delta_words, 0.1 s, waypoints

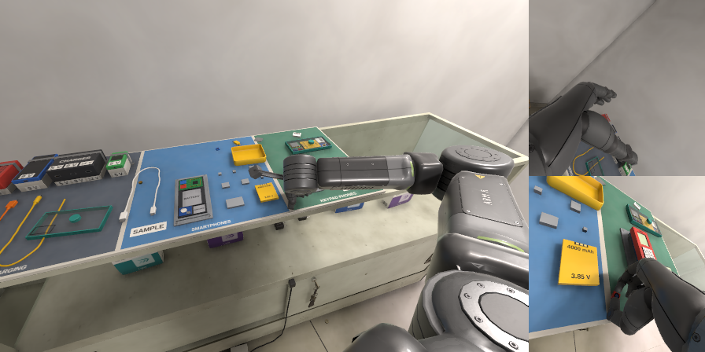R 84 471 461, 1 100 3, 24 -3 97, 3, tips 18 33 107, 19 57 109, 6 44 67, -10 40 60, -21 40 54. L -565 93 59, 9 1 100, 100 5 -9, 96, tips 15 12 123, 21 -106 124, 4 -106 125, -13 -107 122, -28 -104 102. Base. Head -32 39. Camera 469, 0 63 78, 100 0 0

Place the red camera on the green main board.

R up 35 tipaway 11 ccw 1 tipleft 3 close 2t500502498i500495497m500500498r500501499l500500500 L left 1 tipaway 0 B500499500 E504500
